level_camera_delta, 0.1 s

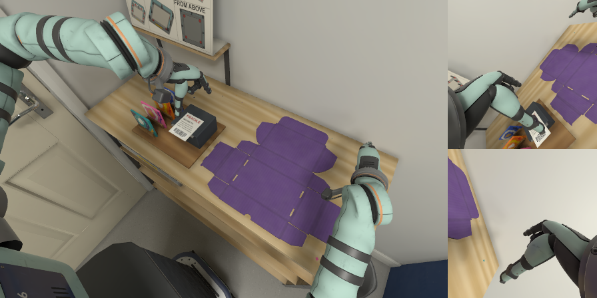R 348 506 269, 55 78 30, 18 -47 87, 60, tips 13 -11 103, 13 88 104, 5 37 62. L -90 351 358, 0 100 0, -68 0 -73, 60, tips 13 11 103, 13 -88 104, 6 -36 63. Base. Camera 646, -5 84 54, 100 6 0

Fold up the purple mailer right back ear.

R475548493500506534501t500500500i500501500m500500500 L500500500500500500501t500500500i501499500m500500500 B500500500
